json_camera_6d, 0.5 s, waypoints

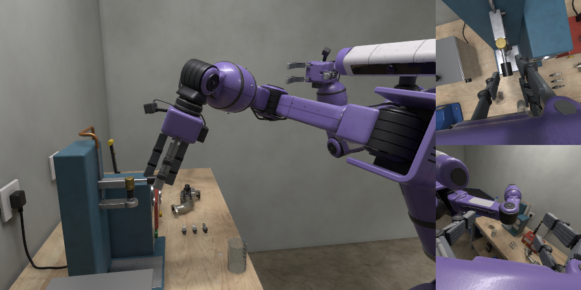R 315 -251 1045, -62 27 -74, -78 -21 58, 128. L -135 74 684, -39 91 16, -15 -23 96, 42. Camera 509, 0 -97 -23
{"right": {"position": [0.315, -0.251, 1.045], "rotation": [-0.001, -0.939, -0.343, -0.784, -0.212, 0.584], "gripper": 0.128}, "left": {"position": [-0.135, 0.074, 0.684], "rotation": [-0.909, -0.350, -0.226, -0.151, -0.229, 0.962], "gripper": 0.042}}

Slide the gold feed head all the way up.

{"right": {"position": [0.315, -0.251, 1.045], "rotation": [-0.002, -0.939, -0.343, -0.784, -0.212, 0.584], "gripper": 0.128}, "left": {"position": [-0.137, 0.079, 0.684], "rotation": [-0.908, -0.350, -0.231, -0.160, -0.220, 0.962], "gripper": 0.013}}
